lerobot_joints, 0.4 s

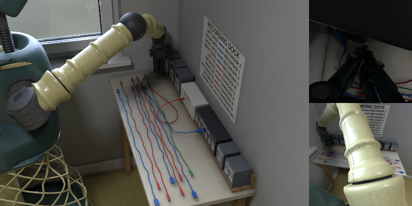R joints 115 -13 45 68 -41 -60 63, 798 259 822, 0 0 -100, -13 -99 0, 8. Torso joints 534. Base. Camera 76 -1419 1904, 31 75 -59, 92 -38 0
{"j1.pos": 115.0, "j2.pos": -12.5, "j3.pos": 44.5, "j4.pos": 67.7, "j5.pos": -41.3, "j6.pos": -59.6, "j7.pos": 63.3, "grip.pos": 7, "t1.pos": 534.1, "forward.pos": 0.0, "left.pos": 0.0, "turn_left.pos": 0.0}

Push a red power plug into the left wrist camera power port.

{"j1.pos": 114.5, "j2.pos": -12.7, "j3.pos": 44.4, "j4.pos": 66.5, "j5.pos": -41.1, "j6.pos": -60.1, "j7.pos": 62.6, "grip.pos": 0, "t1.pos": 534.2, "forward.pos": 0.1, "left.pos": 0.0, "turn_left.pos": 0.0}
